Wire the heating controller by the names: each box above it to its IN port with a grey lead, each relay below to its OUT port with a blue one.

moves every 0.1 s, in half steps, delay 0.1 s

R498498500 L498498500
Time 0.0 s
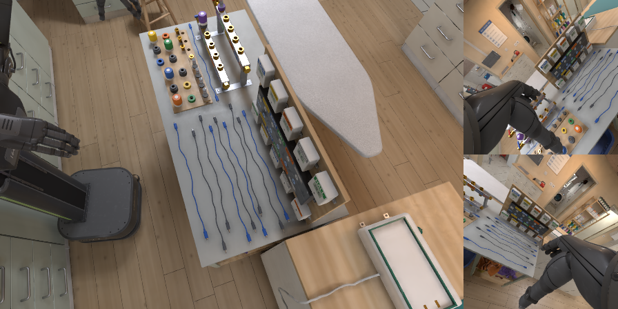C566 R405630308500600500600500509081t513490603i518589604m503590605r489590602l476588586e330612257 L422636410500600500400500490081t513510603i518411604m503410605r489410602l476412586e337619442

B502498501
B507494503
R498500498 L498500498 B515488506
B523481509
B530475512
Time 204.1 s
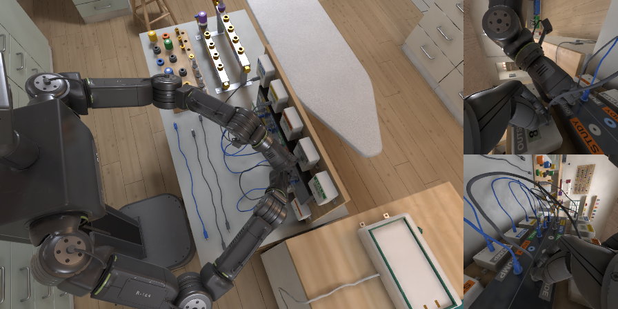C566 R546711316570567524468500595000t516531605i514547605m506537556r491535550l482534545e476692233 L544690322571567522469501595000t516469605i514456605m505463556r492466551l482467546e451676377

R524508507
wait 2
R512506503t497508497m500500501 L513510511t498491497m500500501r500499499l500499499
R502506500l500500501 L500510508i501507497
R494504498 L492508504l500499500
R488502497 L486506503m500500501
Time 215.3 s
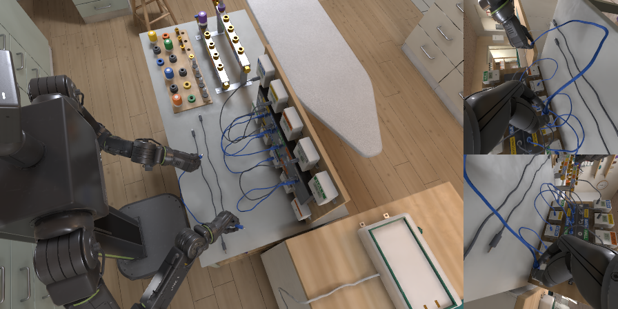C566 R506739283572568487517501599001t513531603i513550605m506537553r492536547l482535542e429708205 L470727339549568555426499567001t513470603i516450605m506462553r491464547l482465543e372727362

R566504505502452502500 L579468434498550500500t504483494e620494533
R566506505502452502500 L584466442498550498500e635480558
R566506505502452502500 L588466456498548500500e642462580
R564506503500456502500 L589466472498546500500e632452580
R566506501500464500500e581436518 L592466490498540500500
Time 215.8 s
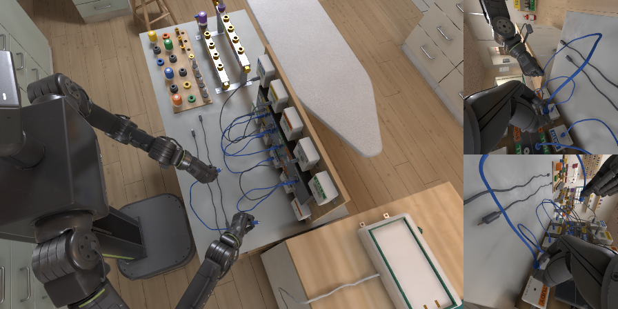C566 R519741286571569513482500598001t513531603i513550605m506537553r492536547l482535542e451691199 L487721325564568536452499588001t513470604i516450605m506462553r491464547l482465543e396725370

R570506505500476498500e558480533 L602464507496530500500
R575508515502486498500e542516548 L617464519
R575512523t500511496i502488495e537534558 L629472524498508500500e605434525
R577516529t500506499i501493498 L635488524e601430520
R573522531500498500500t500508498i502491497 L631508524t501482493i501519492e593428520
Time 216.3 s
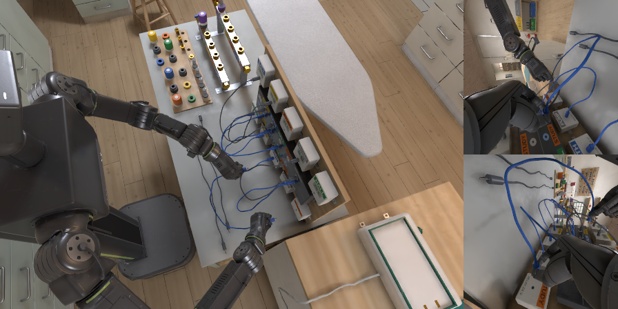C566 R535743288569568523468500595001t513530603i513550605m506537553r492536547l482535542e463686206 L510715326569568524468499595001t513470604i516450605m506462553r491464547l482465543e418715378

R567522531t501511496i502489496 L623524521e576440503
R555522528t501514495i502487495 L607530519
R545516526t501515494i502485494 L589528518
R533514521t502517493i503483493 L569522515
R523510517t502518493 L551516514
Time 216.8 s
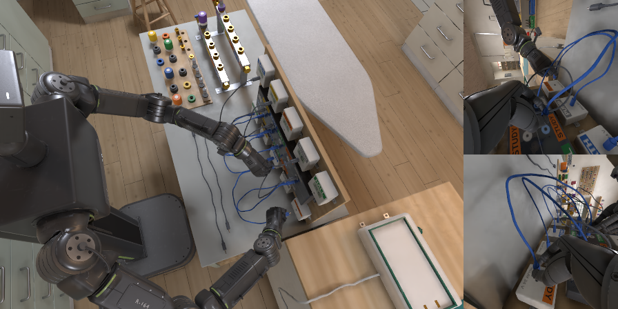C566 R548748294569568524467500595001t512530604i513550605m506537553r492536547l482535542e469693219 L533721330569569524468499595001t511470604i516451605m506462553r491464547l482465543e433703379

Rt502511496i502488495
Rt501506498i500493497 L512502507
R498500502 L502498504t504487496i500513495
Ri500493498 Lt503493498i499508497
hold
